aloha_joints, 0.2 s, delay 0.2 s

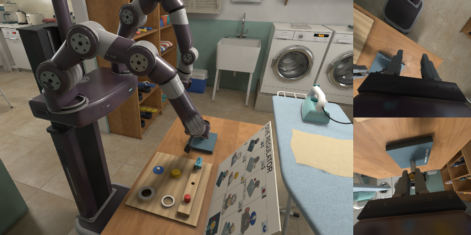R joints -14 46 48 55 73 46 -138, 482 77 906, -1 71 -71, -100 -1 0, 17. L joints 0 26 15 119 0 36 22, 326 189 1005, -27 0 -96, -37 92 10, 46. Torso joints 798. Base. Camera 621 -679 1453, -27 81 -52, 95 32 1
[0.001, 0.453, 0.254, 2.085, 0.007, 0.626, 0.386, 0.48, -0.251, 0.812, 0.846, 0.965, 1.283, 0.798, -2.406, 0.18, 0.798, 0.000, 0.000, 0.000]

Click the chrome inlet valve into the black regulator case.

[0.001, 0.453, 0.254, 2.085, 0.007, 0.626, 0.385, 0.48, -0.267, 0.832, 0.852, 0.946, 1.306, 0.785, -2.415, 0.00, 0.798, 0.000, 0.000, 0.000]
